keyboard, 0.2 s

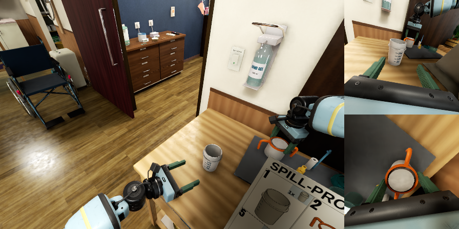R 478 540 462, -1 100 1, -15 -1 99, 80. L 63 545 324, 88 11 46, 47 -1 -88, 84. Base. Camera 624, 0 63 78, 100 0 0

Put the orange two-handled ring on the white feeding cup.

R> r1 x3
